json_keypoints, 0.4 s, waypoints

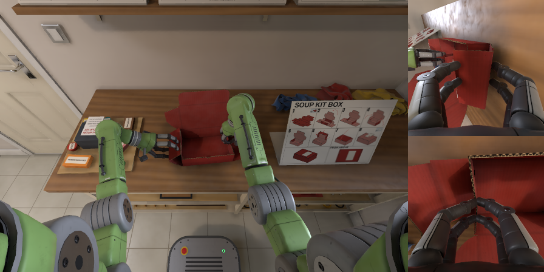R 558 -117 74, 15 2 -99, -10 99 1, 0, tips 17 -3 145, 18 7 147, -18 5 144, -18 -5 145. L 496 145 81, 9 -77 -63, -7 63 -77, 56, tips 19 35 147, 18 -36 147, -18 -36 147, -18 35 147. Base. Head 0 55. Camera 98 2 748, 58 0 -82, 0 -100 0
{"right": {"points": [539.5, -119.6, 192.5, 558.6, -127.0, 73.9, 556.6, -107.1, 74.0], "thumb": [17.1, -3.1, 144.8], "index": [18.4, 6.5, 146.8], "middle": [-18.4, 4.8, 144.3], "ring": [-18.4, -4.5, 145.0]}, "left": {"points": [484.6, 236.7, 157.2, 492.9, 168.5, 51.8, 498.6, 120.8, 110.4], "thumb": [18.6, 35.5, 146.7], "index": [18.4, -36.2, 146.7], "middle": [-18.4, -35.6, 146.8], "ring": [-18.4, 35.4, 146.7]}, "base": [0.0, 0.0, 0.000], "head": [0.000, 0.961]}

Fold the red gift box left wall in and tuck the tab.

{"right": {"points": [541.2, -120.9, 175.5, 557.0, -128.6, 56.3, 555.0, -108.7, 56.5], "thumb": [18.2, -1.3, 144.5], "index": [18.4, -1.4, 143.7], "middle": [-18.4, 0.1, 143.7], "ring": [-18.4, 1.0, 143.8]}, "left": {"points": [498.1, 201.4, 166.8, 508.2, 116.9, 81.3, 510.1, 101.4, 100.4], "thumb": [18.6, 12.7, 140.8], "index": [18.4, -6.8, 138.5], "middle": [-18.4, -5.9, 138.3], "ring": [-18.4, 4.8, 137.9]}, "base": [0.0, 0.2, 0.000]}
